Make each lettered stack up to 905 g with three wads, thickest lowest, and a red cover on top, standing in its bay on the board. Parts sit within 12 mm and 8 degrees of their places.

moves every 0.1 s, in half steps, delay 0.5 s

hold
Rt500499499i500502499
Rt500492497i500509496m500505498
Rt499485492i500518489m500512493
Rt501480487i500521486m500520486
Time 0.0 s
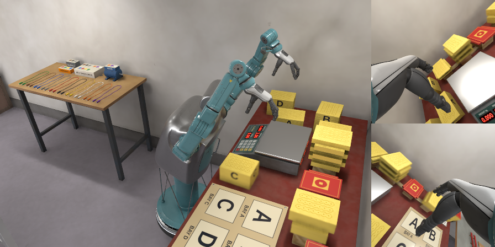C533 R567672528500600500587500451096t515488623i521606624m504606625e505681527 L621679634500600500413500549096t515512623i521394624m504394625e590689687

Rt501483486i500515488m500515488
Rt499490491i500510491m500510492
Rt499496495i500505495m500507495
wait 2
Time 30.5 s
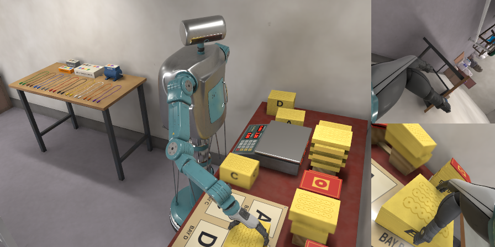C533 R542752440502600499588498453096t514476616i522617617m504617619e480701509 L444798726419461544535408483096t515512623i521394624m504394625e524730697

Rt499499499i500501499m500501499
R501502503502500501500t497498499i500501499m500501499
Rt499497498i500501499m501501498
Rt498497498i500503498m500503498
Rt499492492i500508494m500509493
Rt501491490i500509492m500510491
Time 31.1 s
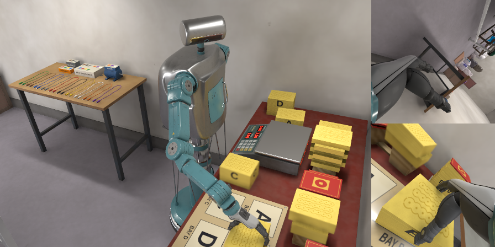C533 R542752440502600499588497453096t514476616i522618617m504618619e480701509 L444798726419461544535408483096t515512623i521394624m504394625e524730697

Rt504494493
hold
hold
hold
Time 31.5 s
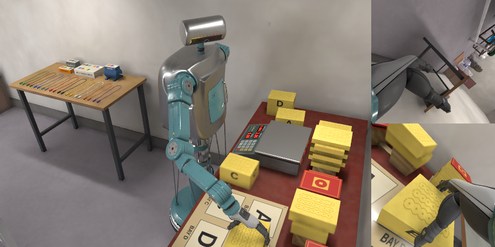C533 R542752440502600499588498453096t512471614i522621614m504621616e480701509 L444798726419461544535408483096t515512623i521394624m504394625e524730697

hold
R500498500
R499488502
R500472506500498500500
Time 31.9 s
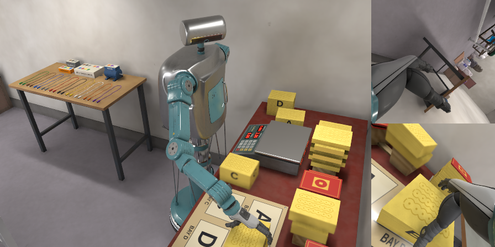C533 R542752440502600499588498453096t515464606i522629607m504630608e480701509 L444798726419461544535408483096t515512623i521394624m504394625e524730697

R502460521500490500500
R504450545500482500500
R505460571500474500500
R507480590500468500500
R508496599502464501500
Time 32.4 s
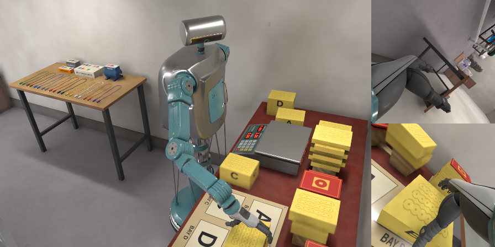C533 R542749441502600499588498453096t516464605i522629607m504630608e479701509 L444798726419461544535408483096t515512623i521394624m504394625e524730697

R508504601502462501500
R508510599503462499500
R508514601502462501500
R508516601502462501500
